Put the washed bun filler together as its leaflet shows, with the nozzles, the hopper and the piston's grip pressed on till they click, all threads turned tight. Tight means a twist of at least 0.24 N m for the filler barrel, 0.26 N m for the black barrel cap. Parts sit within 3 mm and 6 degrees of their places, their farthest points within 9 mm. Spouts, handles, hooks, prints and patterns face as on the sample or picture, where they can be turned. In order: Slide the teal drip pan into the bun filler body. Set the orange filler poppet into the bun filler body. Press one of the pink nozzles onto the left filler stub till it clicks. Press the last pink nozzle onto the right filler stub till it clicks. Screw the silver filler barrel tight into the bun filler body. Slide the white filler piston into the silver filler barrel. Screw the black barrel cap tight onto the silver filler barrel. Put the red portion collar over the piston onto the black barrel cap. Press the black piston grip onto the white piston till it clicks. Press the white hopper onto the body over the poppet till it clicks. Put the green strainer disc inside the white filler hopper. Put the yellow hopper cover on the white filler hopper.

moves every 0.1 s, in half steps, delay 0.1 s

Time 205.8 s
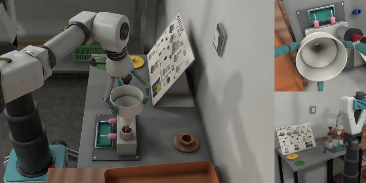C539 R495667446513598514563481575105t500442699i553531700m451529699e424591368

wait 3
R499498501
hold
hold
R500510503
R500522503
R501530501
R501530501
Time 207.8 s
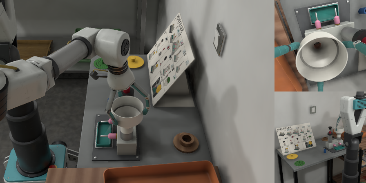C539 R496679445514598514563481575105t500442699i553531699m451529699e425595369

hold
hold
R500514503
R501500501
R501498501
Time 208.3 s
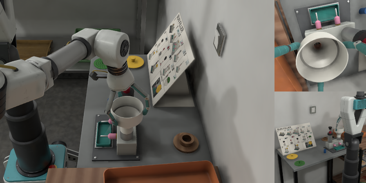C539 R496680445514598514563481576105t500442699i553531699m451530699e425595369

Rt500518499i476485499m522487498
Rt500506500i491495500m507496500
R500502503499498499500t500499500i500501500m499500500
Rt500499500i500501500m498501500
R500496503t500499500i501501500m498501500
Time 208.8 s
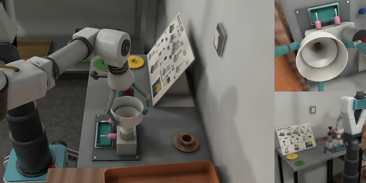C539 R496679445513598514563481575108t500441698i555532699m451530699e425595369

R499472501500500500500t500499500i501501500m498502500
R497440503t500494500i504502500m494503500
R499402510500502500500t500488501i508505501m490505501e494470494
R498380523t500491501i507504501e507464501
R504380554i502501500m495502500e540462516
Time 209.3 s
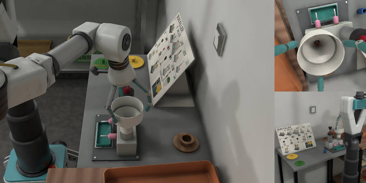C539 R496673445513598514563481576121t500433699i560535699m444533699e425594368

R507394585497500503500t500501500i498498500e571468536
R510424616496500504500i497498500
R514450636496500504500t500503500i498498500m502499500
R512478648496500504500t500508500i493496500m507496500
R510498651t500513500i489494500m511494500
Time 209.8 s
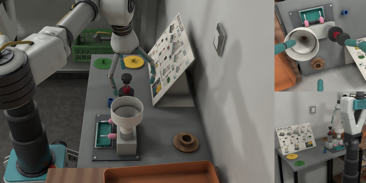C539 R498655461512599512563483576128t500430699i561535699m440535699e440588376

R508512653497500503500t500513500i489494500m510494500
R504524651497500503500t500512500i489494500m511494500e602510607
R500532650497500503500t500512500i489494500m511494500e595512614
R497538650497500503500t500512500i489494500m510494500e587512617
R491544647497500503500t500512500i490494500m510494500
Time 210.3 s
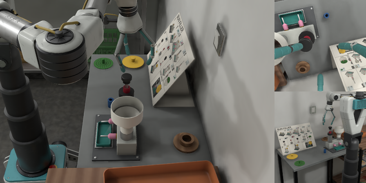C539 R500657489509599509564487576091t500449699i545526699m455526699e462589397

R488550644497500503500t500512500i490494500m510494500
R484552643497500503500t500512500i490494500m510494500
R478556640497500503500t500512500i490494500m510494500
R473560638497500503500t500512500i490494500m510494500
R468564636496500501500t500510500i490494500m510494500e533536627
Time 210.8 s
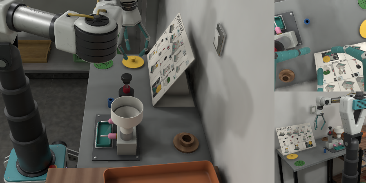C539 R498667517506600507564491576054t500469699i529517699m471517699e477593422

R463566634t500505500i496498500m504497500e525538627
R460568631497500503500t500502500i496498500m504497500e516542627
R454572628497500503500t500503499i496498499m504498499e508546624
R450574624t500510497i488493496m513493496e501546626
R444576621497500503500t500501500i499499500m502499500
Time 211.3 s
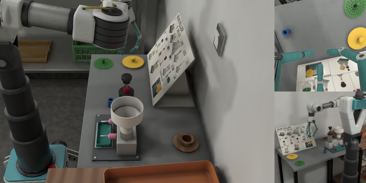C539 R492680542504600504564494576032t500479699i520512699m481511699e482601448

R438578618t500497501m498501501
R434580614497500503500
R431582611
R427582607497500503500
R425584603
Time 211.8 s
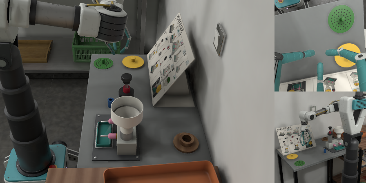C539 R481696565502600501564498576029t500479699i518510699m482510699e479611473

R427582596497500503500e451548605
R429580587e449544596
R439570572
R450560557
R468538536
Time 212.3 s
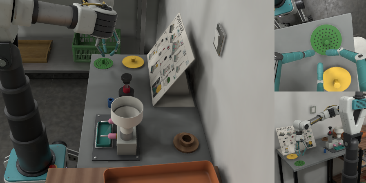C539 R467712583500600499564501576029t500479699i518510699m482510699e470620493

hold
hold
hold
hold
hold
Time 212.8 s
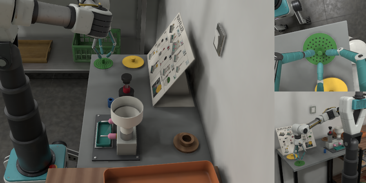C539 R463717587500600500564500576029t500479699i518510699m482510699e467623498

hold
R499500499
R500500497
hold
R499498499
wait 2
R496514499500498500500
R494528500t500502500i498499500m502499500
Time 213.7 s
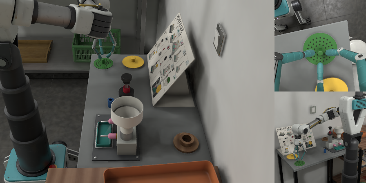C539 R463717587500600500564500576029t500479699i518510699m482510699e467623498

R494540500500500500500t500501500
R497540500t500506499i493496498m507496498
R497530500t500503500i497499500m503498500
R497518500500500500500t500504501i497498501m503498501
Rt500503501i499499502m501499502
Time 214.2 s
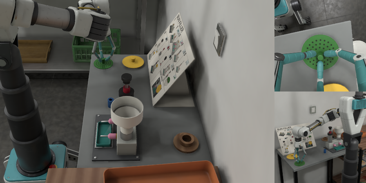C539 R463723587500600500564500577019t500484699i513508698m487507698e465627498

Rt500504501i497498501m503498501
Rt500506500i495497500m505497500
R499498499t500502499i498499499m502499499
Rt500505498i493496497m507496497
Rt500508496i488493495m512493495
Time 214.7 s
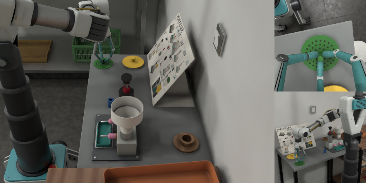C539 R463724587500600500564500577012t500488700i511506700m490506700e465627498

Ri489494496m511494496
hold
Rt500507498
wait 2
R500470494
R503440486e527466481
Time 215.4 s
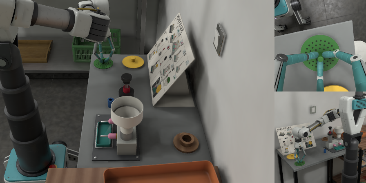C539 R463724587500600500564500577010t500489699i510506699m491505699e465627498

R508408463
R512392439
R518388415
R522388399
R524394389
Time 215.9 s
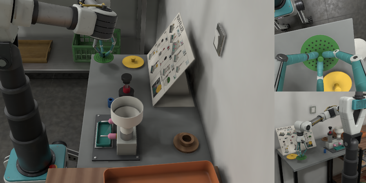C539 R465709580500600500564500577010t500489699i510506699m491505699e472620489

R526398384e543442383
R526404381e536440382
R528406379
R526410378
R526412375
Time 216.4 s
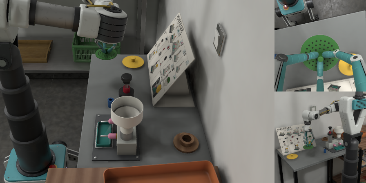C539 R470690557500600500564499577010t500489699i510506699m491505699e481609466

R528416374
R529418372
R528420371
R528422371e478448367
R529426369e470446368
